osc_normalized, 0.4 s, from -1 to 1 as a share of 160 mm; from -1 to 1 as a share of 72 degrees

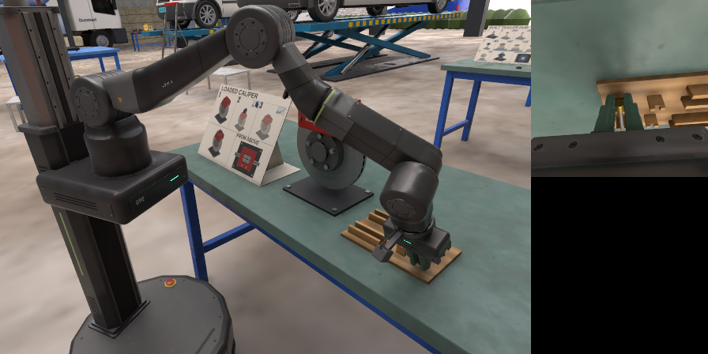R 799 56 36, 19 39 -90, -89 45 0, 12. Camera 756 -570 515, -39 81 -44, 91 42 -4

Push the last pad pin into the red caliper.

[-0.126, 0.038, 0.263, 0.000, 0.000, 0.000, 1.00]
